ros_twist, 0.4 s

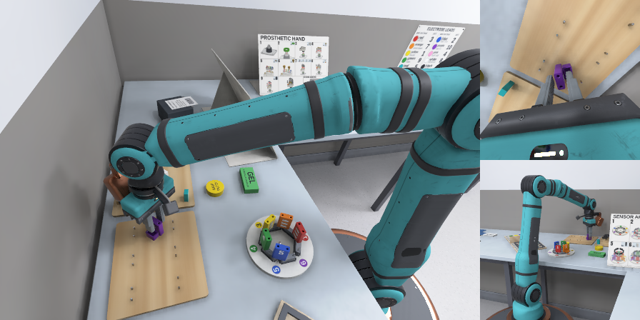R 621 -310 828, 0 0 -100, 83 56 0, 24. Camera 639 74 1353, -40 -65 -65, -89 44 10

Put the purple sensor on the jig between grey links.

twist: {linear: {x: 0.000, y: 0.000, z: -0.001}, angular: {x: -0.01, y: -0.01, z: 0.00}}
gripper: {position: 0.000}
